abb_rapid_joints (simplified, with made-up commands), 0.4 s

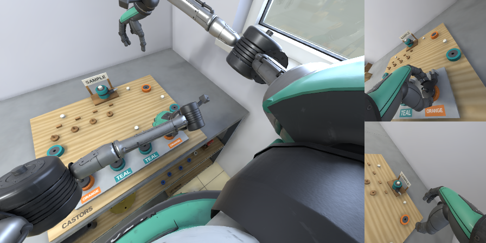R joints 77 39 -54 70 69 -70 -3, 660 -231 265, 0 0 -100, 91 42 1, 62, tips 15 8 124, 24 85 125, 6 85 126, -10 40 66, -22 39 60. L joints 61 -15 -94 78 22 -102 109, 368 -194 60, 1 0 -100, -95 -31 -1, 42, tips 14 -18 124, 24 -74 125, 7 -75 125, -10 -43 56, -22 -41 51. Torso joints 290. Base. Camera 95 -44 555, 45 -36 -81, -58 -82 5
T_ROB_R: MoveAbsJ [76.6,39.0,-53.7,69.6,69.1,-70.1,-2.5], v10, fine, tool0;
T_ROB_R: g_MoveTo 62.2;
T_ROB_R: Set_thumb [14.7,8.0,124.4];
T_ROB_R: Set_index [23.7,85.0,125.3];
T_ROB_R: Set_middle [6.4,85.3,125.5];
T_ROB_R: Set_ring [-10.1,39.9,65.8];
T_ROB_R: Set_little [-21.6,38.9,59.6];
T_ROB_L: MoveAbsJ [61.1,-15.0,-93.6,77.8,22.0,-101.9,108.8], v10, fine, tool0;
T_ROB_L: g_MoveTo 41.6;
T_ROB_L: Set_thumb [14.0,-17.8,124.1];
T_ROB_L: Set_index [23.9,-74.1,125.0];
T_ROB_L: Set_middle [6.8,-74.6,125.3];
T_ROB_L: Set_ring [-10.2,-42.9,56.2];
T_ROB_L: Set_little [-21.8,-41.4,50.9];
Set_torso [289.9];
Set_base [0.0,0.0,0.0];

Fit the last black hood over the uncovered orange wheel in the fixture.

T_ROB_R: g_MoveTo 62.4;
T_ROB_R: Set_thumb [14.6,8.1,124.4];
T_ROB_R: Set_index [23.7,84.7,125.3];
T_ROB_R: Set_middle [6.3,85.5,125.5];
T_ROB_R: Set_ring [-10.1,40.4,65.9];
T_ROB_R: Set_little [-21.4,38.9,59.7];
T_ROB_L: MoveAbsJ [61.6,-14.8,-93.0,78.6,22.2,-102.6,108.5], v10, fine, tool0;
T_ROB_L: g_MoveTo 43.6;
T_ROB_L: Set_thumb [13.9,-16.8,124.0];
T_ROB_L: Set_index [23.9,-76.0,125.2];
T_ROB_L: Set_middle [6.8,-76.4,125.4];
T_ROB_L: Set_ring [-10.5,-42.4,55.8];
T_ROB_L: Set_little [-21.4,-41.4,50.8];
Set_base [-0.1,0.1,0.0];
